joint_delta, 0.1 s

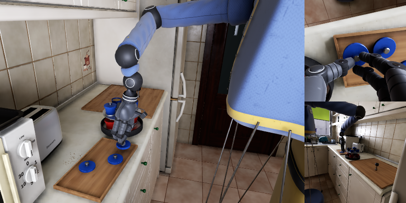R joints 84 15 -111 117 -70 -24 104, 567 67 960, 15 7 -99, 6 100 8, 1, tips 0 -12 175, 15 17 178, -15 5 174. Torso joints 909. Base. Camera 156 759 1462, 35 -86 -38, -92 -39 4

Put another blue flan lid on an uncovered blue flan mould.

R540503521528478539529499t500505498i500490497m500502501 T501 B500500500
